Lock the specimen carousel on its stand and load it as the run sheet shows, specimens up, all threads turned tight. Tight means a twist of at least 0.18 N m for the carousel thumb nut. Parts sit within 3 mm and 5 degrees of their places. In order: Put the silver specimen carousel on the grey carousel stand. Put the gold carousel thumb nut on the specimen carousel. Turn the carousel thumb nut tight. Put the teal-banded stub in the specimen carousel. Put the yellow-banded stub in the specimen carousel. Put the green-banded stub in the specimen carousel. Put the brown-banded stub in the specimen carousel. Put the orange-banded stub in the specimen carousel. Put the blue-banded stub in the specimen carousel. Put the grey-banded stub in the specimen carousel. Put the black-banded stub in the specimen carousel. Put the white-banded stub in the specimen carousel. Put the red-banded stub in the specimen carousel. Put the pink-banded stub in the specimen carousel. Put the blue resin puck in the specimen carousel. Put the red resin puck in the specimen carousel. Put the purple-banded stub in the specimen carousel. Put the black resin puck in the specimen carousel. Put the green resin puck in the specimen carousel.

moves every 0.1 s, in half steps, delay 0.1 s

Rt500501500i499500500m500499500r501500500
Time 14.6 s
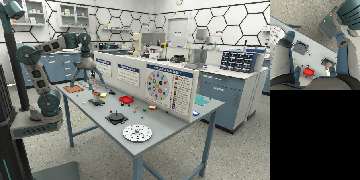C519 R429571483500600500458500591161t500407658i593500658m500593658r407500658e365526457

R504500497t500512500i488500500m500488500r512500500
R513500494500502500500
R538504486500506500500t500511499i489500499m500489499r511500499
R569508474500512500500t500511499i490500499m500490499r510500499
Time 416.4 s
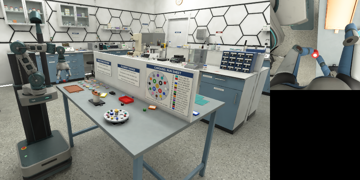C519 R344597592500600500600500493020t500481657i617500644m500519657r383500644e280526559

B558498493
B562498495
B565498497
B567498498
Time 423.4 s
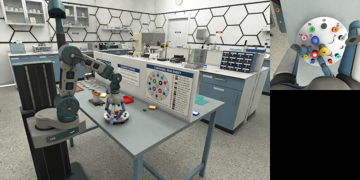C519 R470627487499600500600501491029t500476657i624500638m500524657r380500642e419524452

R500456500t500499500r498500498
R500434502r497500497
R500426514m500501501r496500497
R501434532
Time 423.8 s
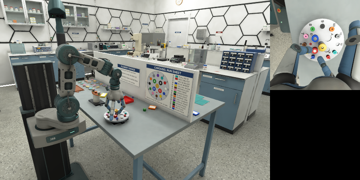C519 R470618487500600500600500491030t500476657i624500638m500524657r379500641e416523450

R505464554r498500498
R507498566
R507532556
R504552536
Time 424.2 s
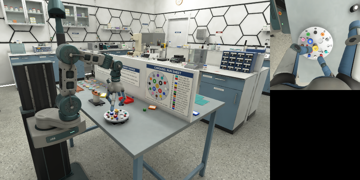C519 R471610497499600500600501491031t500475657i624500638m500525658r376500639e417524454

R501546516
R499530504
R500512500
R500504498
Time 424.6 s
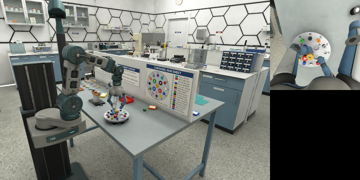C519 R471619502499600500600501491031t500475657i624500638m500525658r376500638e422524459

hold
hold
R501494508500498500500t500493501m500506500
R501490520500494500500t500481501m500518500
R504492548498486500500t500475501m500529500
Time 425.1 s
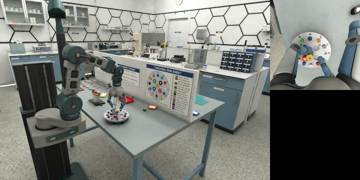C519 R471619502499600500600501492034t500474657i624500638m500526658r376500638e422524459

R508494576498478502500t500470500m500535500
R511498604498470502500t500463499m500538499
R512500620498466502500t500461499m500539499
R511500626497464505500m500529499
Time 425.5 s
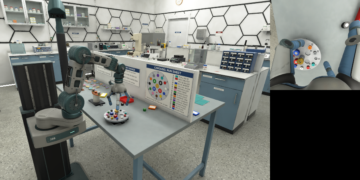C519 R473618517498600499600502507108t500436659i624500638m500564658r376500638e427526470

R511500628499464504500t500487500m500518499
R513500628499464504500t500494499
R513500626501464504500t500497500m500502500
R513502626501462504500
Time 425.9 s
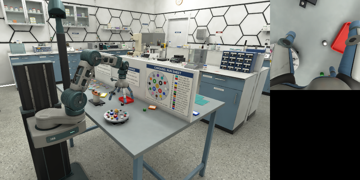C519 R476617544495600496594506533161t500408658i624500638m500593657r376500638e436534492

R512500624500464502500
R510500612500468502500
R507500594500474502500
R506500560502484502500
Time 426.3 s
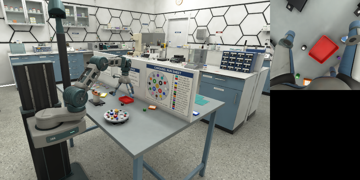C519 R478618567493600494584509554161t500407658i624500638m500594658r376500638e441546515

R503498532502492502500
hold
R503498504
hold
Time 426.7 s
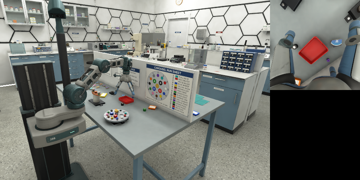C519 R479618578492599493577511563161t500407658i624500638m500594658r376500638e442551525

hold
R498500500
hold
hold
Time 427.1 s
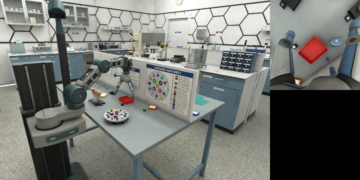C519 R479618578492599494577510563161t500407658i624500638m500594658r376500638e442551525

R500506500
R500514498
R499524496
R497534496
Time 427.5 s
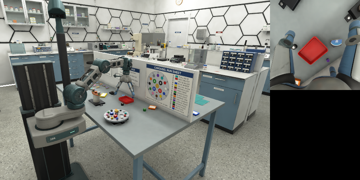C519 R479619578492599494577510563161t500407658i624500638m500594658r376500638e443552524

R498534498e509518490
R500530498
R502522498
R500514500
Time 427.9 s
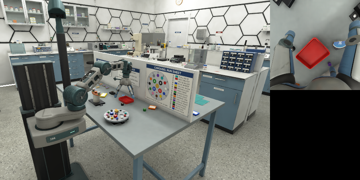C519 R479626578492599493577510563161t500407658i624500638m500594658r376500638e444555523

R498506500
hold
hold
hold
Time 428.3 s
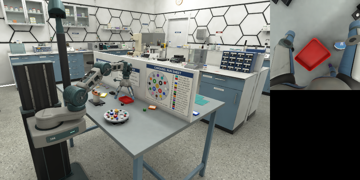C519 R479628578492599494577510563161t500407658i624500638m500594658r376500638e444556522

R500500500
R500502500
R500504500
R500506500
R500508500
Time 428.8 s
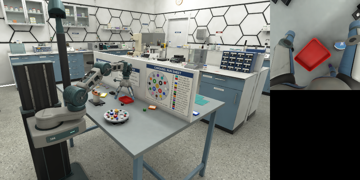C519 R479629578492599494577510563161t500407658i624500638m500594658r376500638e444556522

R500508500
R500506500
R500500500
hold
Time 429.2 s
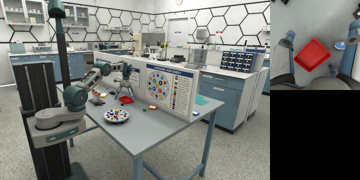C519 R479630578493600494577510563161t500407658i624500638m500594657r376500638e444556522

hold
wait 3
R499500496
R499500492
R502500486m500498501
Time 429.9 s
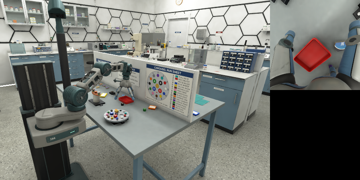C519 R479629578492600494577510563161t500407658i624500638m500594657r376500638e444556522

R503502481498498500500
R506502477
R506500477m500498500
R511500478
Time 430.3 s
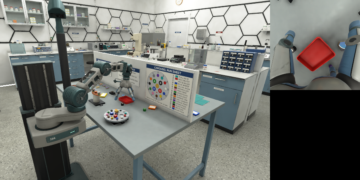C519 R480629574493600493576510564161t500407658i624500638m500594657r376500638e444555520

R513502480
R515502481
R515500481
R513500482
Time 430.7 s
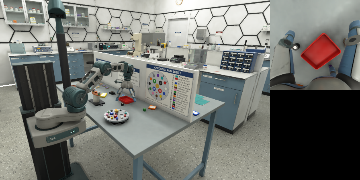C519 R482629570493599493577510564161t500407658i624500638m500593657r376500638e446554516

R513500482m500500501
R513500482
R513502482
R511502478
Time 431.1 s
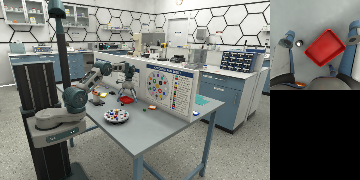C519 R486629566493599493577510564161t500407658i624500638m500594658r376500638e447553514

R506500477
R504500477
R504500477
R504500477m500498501
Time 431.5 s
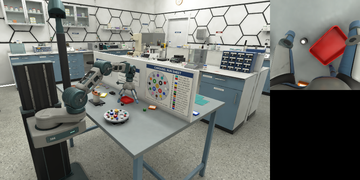C519 R487629561493600493577510564161t500407658i624500638m500594657r376500638e447552510

R506502475
R504502477
R502500477
R500500476
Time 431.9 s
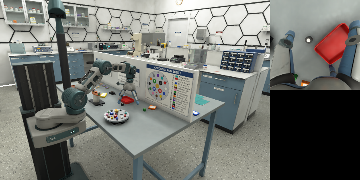C519 R488629557493600493577510564161t500407658i624500638m500594658r376500638e448550507

R500502476m500497501
R498500478m500497500
R496500478
R494500477
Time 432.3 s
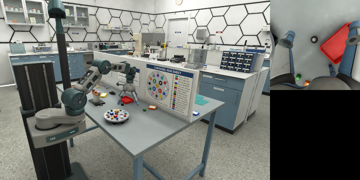C519 R488629551493600493577510564161t500407658i624500638m500593658r376500638e447548503

R492500479m500499500
R493500485
R494500491
Rm500500501
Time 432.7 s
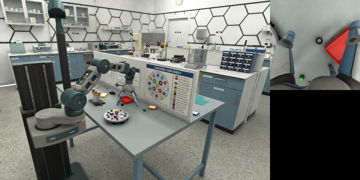C519 R487629548493599493577510564161t500407658i624500638m500592657r376500638e446546499

hold
Rm500501501
Rm500501500
hold
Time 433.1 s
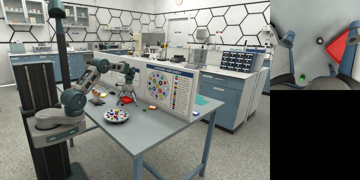C519 R486629547493599493577510564161t500407658i624500638m500593658r376500638e446546499

R500500500
R500494500500502502500
R502488500
R502486500
R500490500
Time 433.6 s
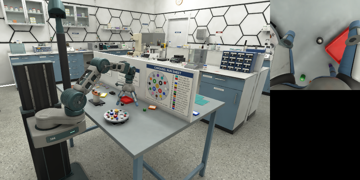C519 R487628547492599493577511563161t500407658i624500638m500594658r376500638e446545499

hold
hold
hold
R500498500t500511500m500489500
R500496500t500512500m500488500
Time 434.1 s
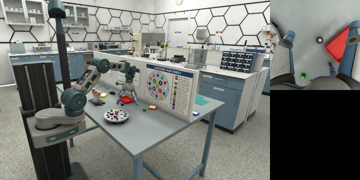C519 R487627547492599493577511563161t500407658i624500638m500594658r376500638e446545499

R498492500502500498500t500510499m500490499
R498488498503500495500t500510499m500491499
R498484498503500495500t500511500m500490500
R500482498505500495500t500512500m500489500
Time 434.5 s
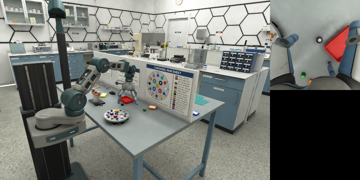C519 R486625547493600494577509563140t500421658i624500638m500580658r376500638e445544498

R500482500505500495500t500512500m500489500
R498482498505500495500t500511500m500489500
R498484500503500495500t500512500m500489500
R500486500503500495500t500512500m500489500
